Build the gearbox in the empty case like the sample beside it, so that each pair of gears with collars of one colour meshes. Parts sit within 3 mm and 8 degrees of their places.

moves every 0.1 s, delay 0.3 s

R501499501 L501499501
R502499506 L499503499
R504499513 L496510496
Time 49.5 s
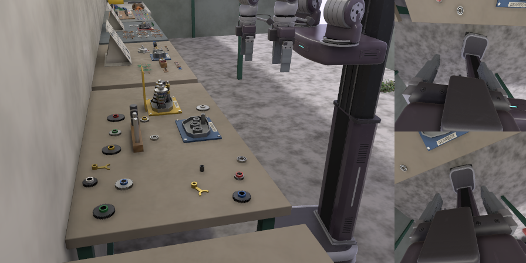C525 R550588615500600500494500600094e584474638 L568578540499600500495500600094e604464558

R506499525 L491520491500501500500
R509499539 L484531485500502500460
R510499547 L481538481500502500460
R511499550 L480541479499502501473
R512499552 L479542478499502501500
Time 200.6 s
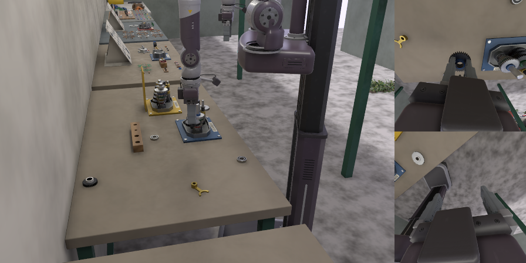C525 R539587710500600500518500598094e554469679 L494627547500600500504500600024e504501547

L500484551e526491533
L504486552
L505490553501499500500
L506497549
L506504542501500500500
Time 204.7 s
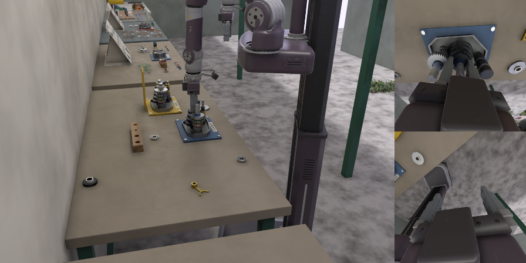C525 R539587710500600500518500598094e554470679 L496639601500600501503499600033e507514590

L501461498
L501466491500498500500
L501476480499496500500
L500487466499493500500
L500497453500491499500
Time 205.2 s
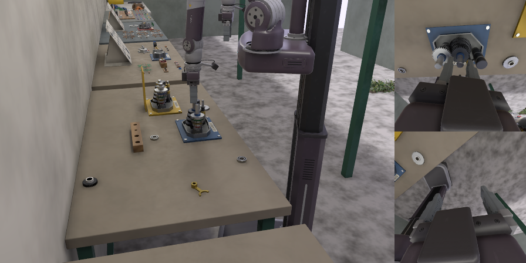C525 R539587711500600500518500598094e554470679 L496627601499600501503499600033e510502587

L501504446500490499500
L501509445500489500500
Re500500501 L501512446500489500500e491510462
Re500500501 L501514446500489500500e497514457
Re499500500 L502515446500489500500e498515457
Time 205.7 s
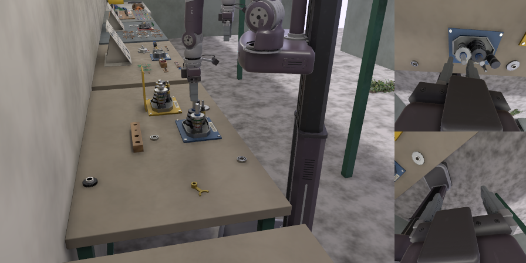C525 R539587710500600500518500598094e554470679 L495621581500600501489499599033e508496573

Re500500500 L502516446500490500500e497516457
Re500500500 L501517446500490500500e498517456
L500516446500489500500e500517456
Re501502498 L500516446500489500500e503516456
Re500500500 L500515447500489500500e509518459
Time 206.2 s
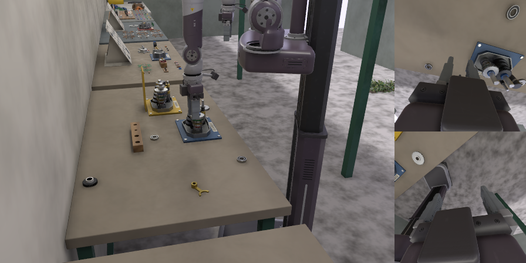C525 R539587710500600500518500598094e554470679 L496629552500600500470500595033e507503551

Re499499502 L500515446500489501500e513519461
Re499499502 L500515446499489501500e511519463
Re499499501 L500516445499489500500e507520463
L500517446499490500500
L500520448499490500500
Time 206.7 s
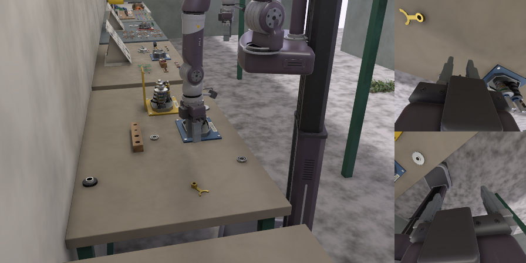C525 R539587710500600500518500598094e554470679 L495638523500600501451499587033e509512528

L500521453499491500500
L501519467499494500500
L501516483499496500500
L501510494
hold
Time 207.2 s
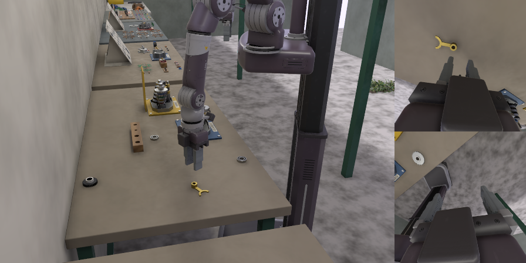C525 R539587710500600500518500598094e554469679 L495648495500600501436499576033e512524509

hold
hold
L500503499
L500508499
L501513499
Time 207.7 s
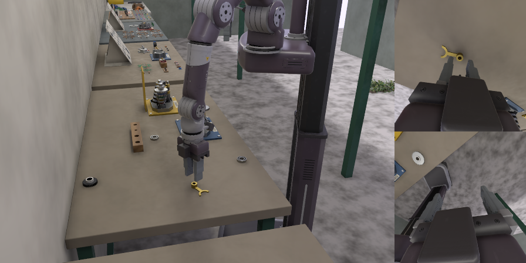C525 R539587710500600500518500598094e554469679 L496652490500600501433500574033e512529506

L501516500
L500513500
L500507500
L501503500
L501501500
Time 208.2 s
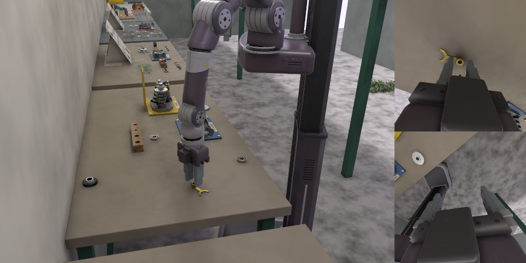C525 R539587710500600500518500598094e554469679 L496658490500600501433500574033e512535505

hold
hold
L501499500499500500467
hold
L500499500500500500500
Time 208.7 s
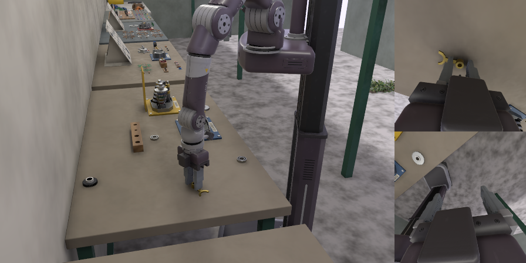C525 R539587710500600500518500598094e554469679 L496660490500600500433500574033e511537505

hold
hold
hold
L501492501
L501484504500502500500
L500475516500506500500
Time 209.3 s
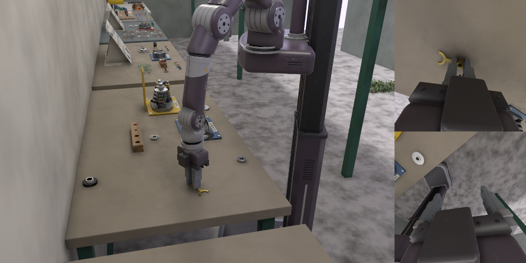C525 R539587710500600500518500598094e554469679 L495660490500600500433500574019e511537505

L500470529501509500500
L499470538501512500500
L499474544500514500500
L500477547501516499500
L501480548501517499500
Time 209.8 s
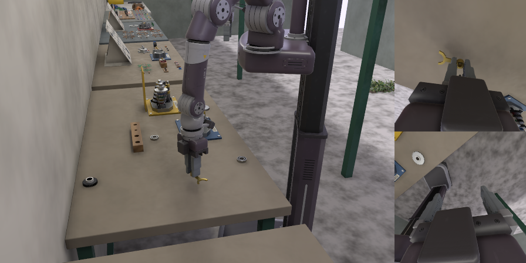C525 R539587710500600500518500598094e554469679 L495650496500600500439500579019e511526510

L501483548501516500500
L501483549501517500500
L503484549501517500500
L504485549501516500500
L504485550501517499500
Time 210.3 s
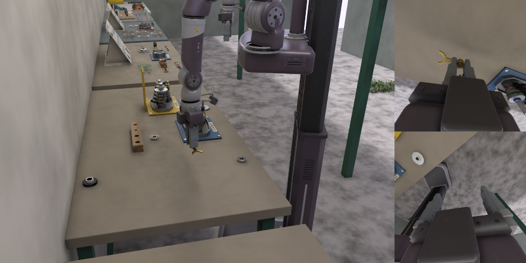C525 R539587710500600500518500598094e554469679 L494638522500600499464501593019e508513528

L504484549501517499500
L505484549500517500500
L505485549500517500500
L506485549501517500500
L508485549501517499500
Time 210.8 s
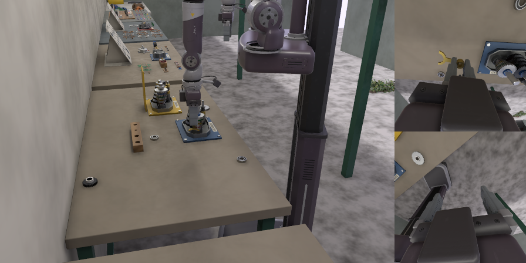C525 R539587710500600500518500598094e554469679 L495630549500600500496500600019e508504549

L508485549501517499500
L508485549501517499500
L509487549501517500500e517494525
L510489549501517500500e516497524
L511492548501517499500e513501524
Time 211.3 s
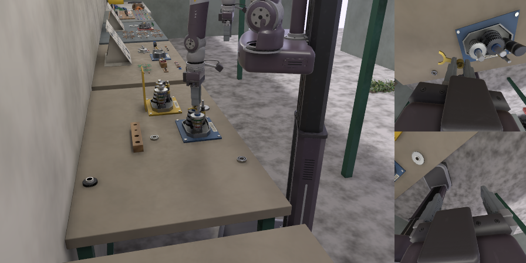C525 R539587710500600500518500598094e554469679 L498622577500600499527501596019e516497568

Re501501500 L511496546501516499500e510504523
L509505537501513499500
L507512525501509499500
L503515512
L501515504501502500500
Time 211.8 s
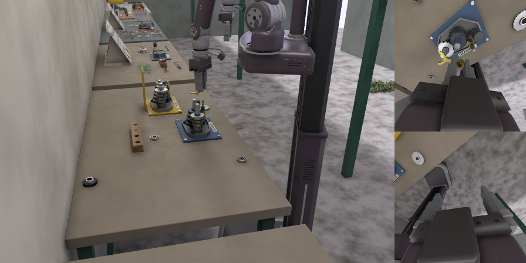C525 R539587711500600500518500598094e554470678 L503617603499600499556501583019e524496582

L501509500
L501502499501500500500
hold
hold
L500507500
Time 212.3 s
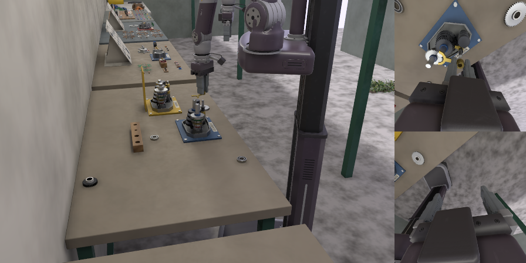C525 R539587710500600500518500598094e554470678 L505624611500600499563500578019e523503588

L500514501
L500515500
L500512499
L501509499
L501506499
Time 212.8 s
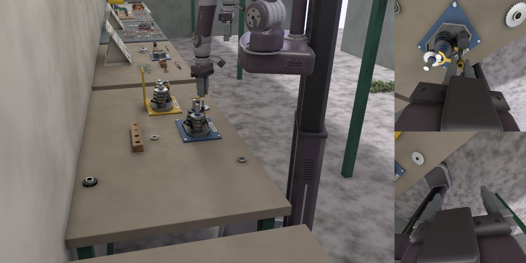C525 R539587710500600500518500598094e554470678 L505627611500600500563500578019e522505590

L501505499
L500505499
L500505499
L501505499
L501504499
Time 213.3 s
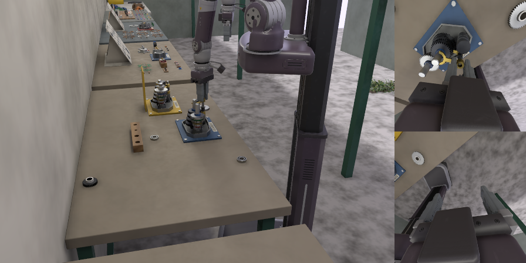C525 R539587710500600500518500598094e554470678 L505632611500600500563500578019e520510591

L501504499
L500505499
L501506499
L501505499
L500504499
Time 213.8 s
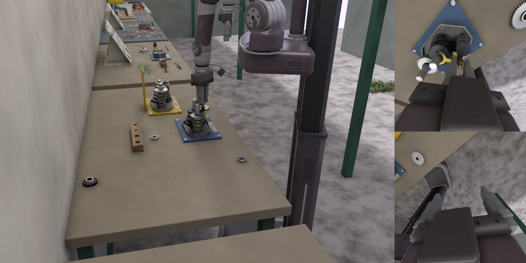C525 R539587710500600500518500598094e554470678 L505635611500600500563500578019e520512592

L500502499
hold
hold
L501500499500499500510
L501500499500499500509
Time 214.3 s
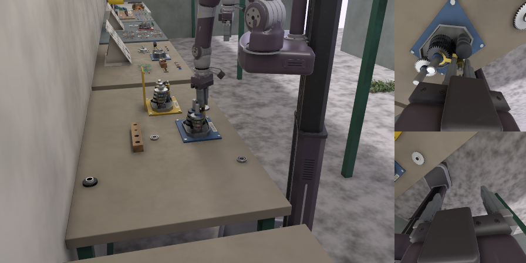C525 R539587710500600500518500598094e554470678 L505638611500600500563500578019e519515593

hold
hold
L501496499
L500489499
L500479499
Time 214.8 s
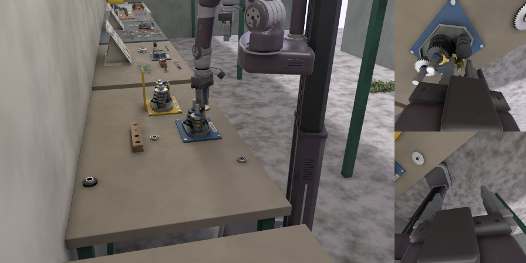C525 R539587711500600500518500598094e554470678 L505638611500600500562500578028e519515593

L501468499
L501467499
L501474499
L501485499
L500494499
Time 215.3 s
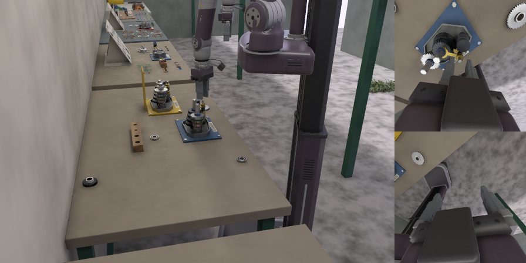C525 R539587711500600500518500598094e554470678 L505627611500600500562500578028e521507590

L500498499
hold
hold
B503503504
B511512516
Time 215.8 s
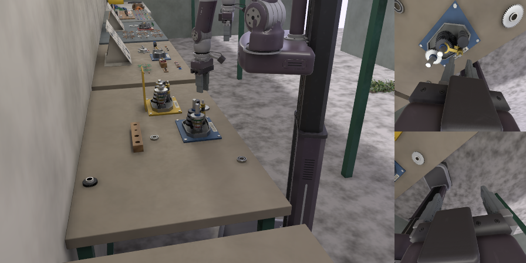C525 R539587711500600500518500598094e554470678 L505622611500600500562500578028e523501588

B521525531
B528534542
B532539548
B531538547
B526531539
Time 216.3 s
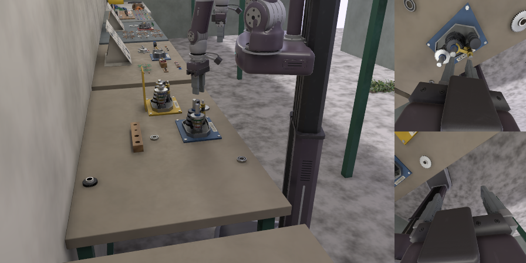C525 R526587703499600499511501599094e545470672 L498621601500600499557501582028e518501581

B516519525
hold
hold
hold
hold
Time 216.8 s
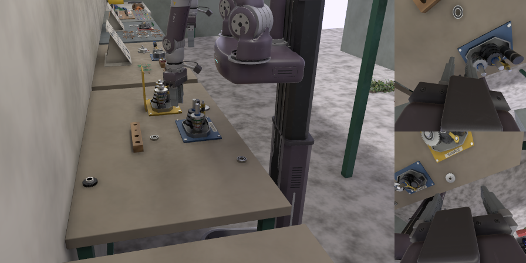C525 R493586677500600501497499600094e516470651 L480622574501600501545499589028e504501557

hold
hold
hold
hold
hold
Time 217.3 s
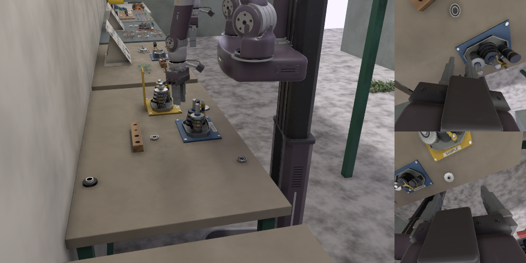C525 R495587680500600500498500600094e516470651 L481622576500600500545500589028e504501557

hold
L495501493500499500500
L489504485501497501500
L480507476501494502500
L473510469501492502510
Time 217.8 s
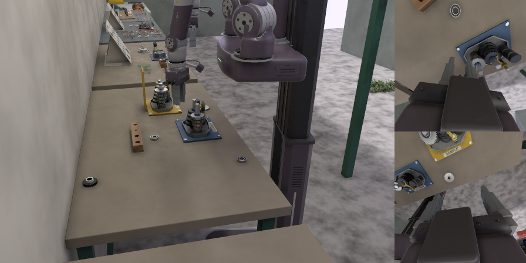C525 R495587680500600500498500600094e516470651 L481622576500600500545500589028e504501557

L468511465501491503500
L467511463501491504500
L466512462500491504500
L466512461500490503500
L466512461500490503500
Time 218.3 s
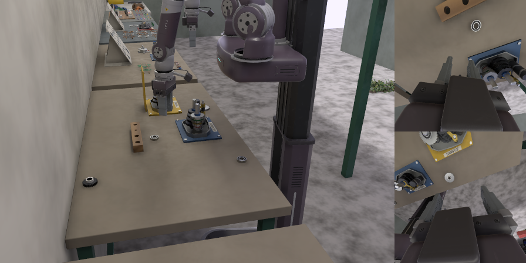C525 R495587680500600500498500600094e516470651 L468627561497600502533499594038e496505549

L466512462500491504500
L466511462500490504500
L467511461500490504500
L466512461500490504500
L465512461499491504500
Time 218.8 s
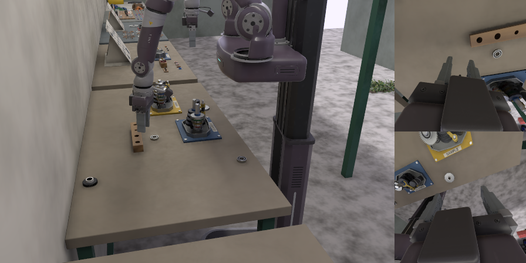C525 R495587680500600500498500600094e516470652 L449634540492600502516499599038e485513535

L466512461499491504500
L466512461499490504500
L466511461499490504500
L465511461499490504500
L467513463499491504500
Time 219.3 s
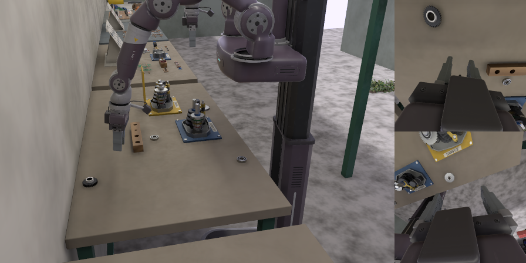C525 R495587680500600500498500600094e516470651 L430641519486599500498499600038e477525522

L470514466499492504500
L479513476499494503500
L489511487499496502500
L496506494
hold
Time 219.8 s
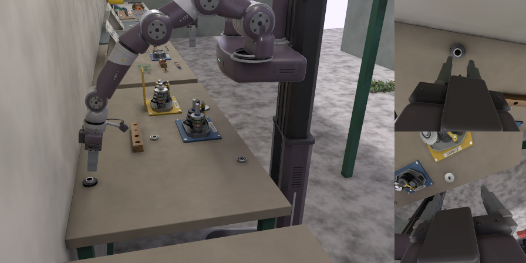C525 R495587680500600500498500600094e516470651 L413648499481598497481500598038e472541511

L501499500
hold
L501500500
L500503501
L500507502
L500511502
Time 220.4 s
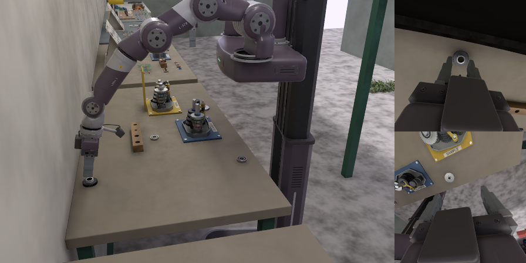C525 R495587680500600500498500600094e516470651 L411651497480598495479500598038e471546510

L500514501
L500512500
L501507500
L501503499
hold
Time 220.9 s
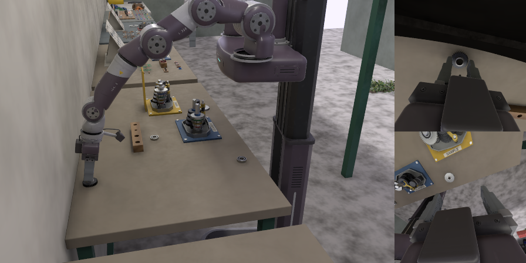C525 R495587680500600500498500600094e516470651 L410656498480598495479500598038e471551510

hold
L501499500500500500462
hold
hold
hold
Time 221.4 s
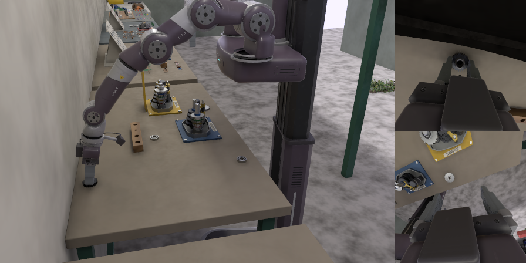C525 R495587680500600500498500600094e516470651 L410658498480598495479500598038e471554510

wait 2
L501493500
L501486500
L501478500
L501471499
L502475499
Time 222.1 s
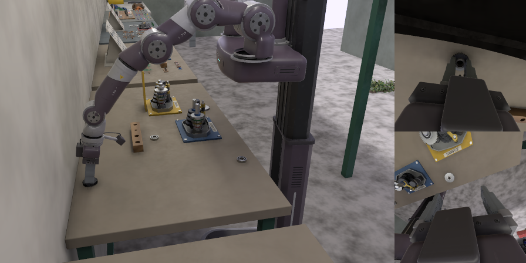C525 R495587680500600500498500600094e516470651 L410657498480598495479500598024e471553510

L502483500
L501491500
hold
hold
hold
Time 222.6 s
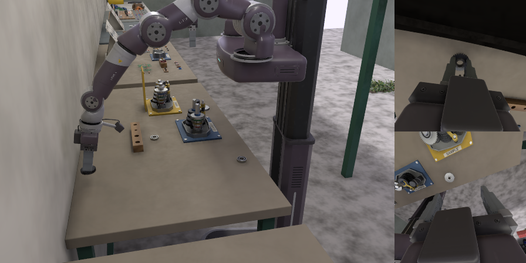C525 R495587680500600500498500600094e516470651 L410646498480598495479500598024e471541510

hold
B497495500
B490485500
B483474500
B477465500
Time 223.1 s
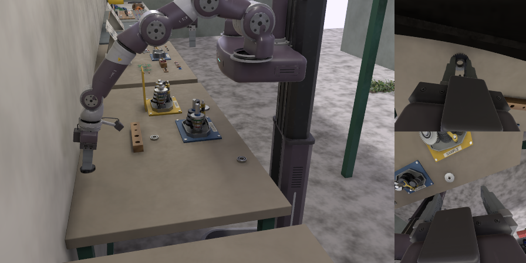C525 R495587680500600500498500600094e516470651 L410645498480598495479500598024e471541510

B473458500
B469452500
B466448500
B466447500
L500499499 B467448500
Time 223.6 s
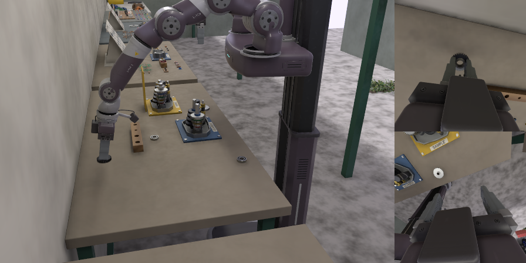C525 R506587698500600500498500600094e526470667 L422645516480598495479500598024e481540526

B469452500
B472457500
B477464500
B483474499
B490484499
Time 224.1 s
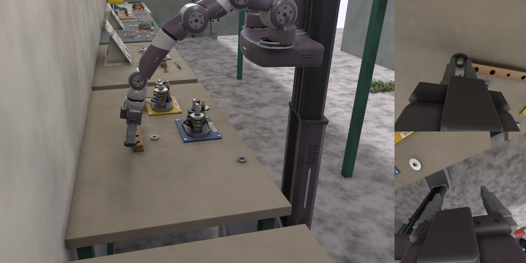C525 R523587727500600500498500600094e543470695 L439645545480598495479500598024e498541554

B496494500
hold
hold
hold
hold
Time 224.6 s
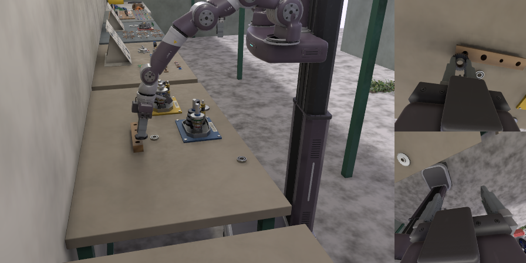C525 R530587737500600500498500600094e551470708 L445645555480598495479500598024e506541567

hold
hold
hold
hold
hold
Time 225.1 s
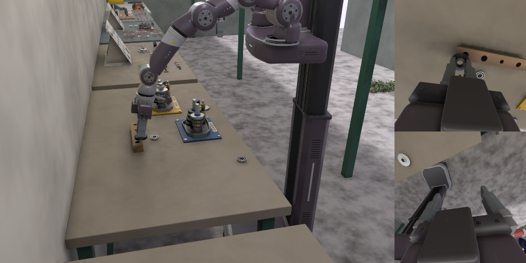C525 R530587736500600500498500600094e551470708 L445645555480598495479500598024e506541567

L507495505500501500500
L514490512500502500500
L524485520500504500500
L533480527500506500500
L537477531500506499500
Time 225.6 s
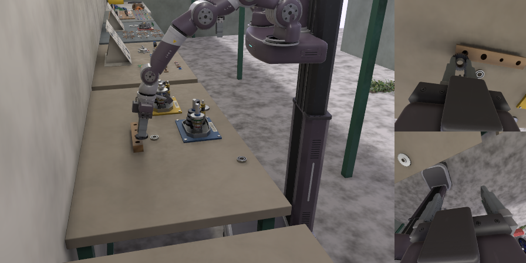C525 R529587736500600500498500600094e551470708 L447644556480598496480500598024e506539567

L538477533501507499500
L538477533501507499500
L538477533501507499500
L538477532500507499500
L539477532500507499500
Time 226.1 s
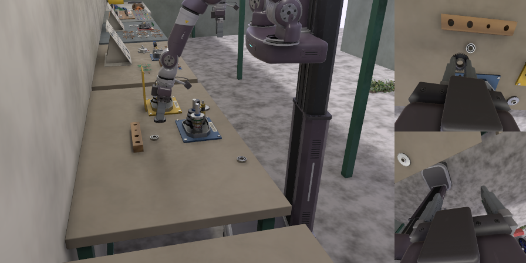C525 R530587736500600500498500600094e551470708 L464633572479598498491500600024e513521575

L539478533501507499500
L539481533501506499500
L537487531500506499500
L532494527500506499500
L522502519
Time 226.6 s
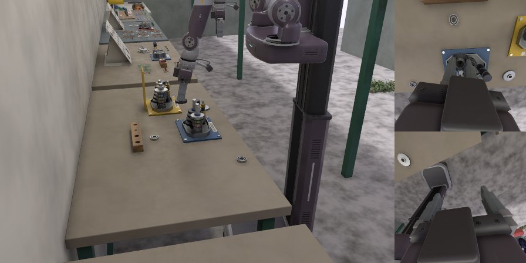C525 R530587736500600500498500600094e551470708 L484621590479598501504500600024e526504585

L512508509501502500500
L505506503
L502502500
hold
hold
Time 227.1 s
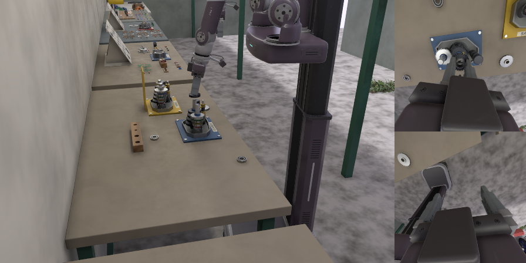C525 R530587736500600500498500600094e551470708 L496621601479598502511500599024e536501592

L499503498
L498508497
L499508497
L500506498500500500500
L501505499
